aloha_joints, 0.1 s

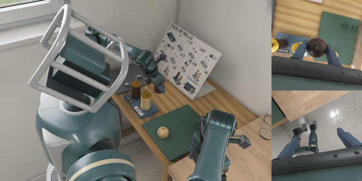R joints -15 130 36 122 -49 82 -133, 333 -250 324, 0 0 -100, 0 -100 0, 110. L joints 99 69 -95 131 -109 83 73, 425 271 199, 42 7 -91, 17 -98 0, 52. Torso joints 449. Base. Camera 15 -558 977, 25 71 -66, 95 -32 2
[1.730, 1.201, -1.657, 2.284, -1.903, 1.449, 1.280, 0.47, -0.256, 2.271, 0.621, 2.132, -0.857, 1.428, -2.320, 1.00, 0.449, 0.000, 0.000, 0.000]

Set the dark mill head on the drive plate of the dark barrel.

[1.769, 1.387, -1.653, 2.324, -1.874, 1.461, 1.179, 0.38, -0.256, 2.271, 0.621, 2.133, -0.858, 1.428, -2.320, 1.00, 0.449, 0.000, 0.000, 0.000]
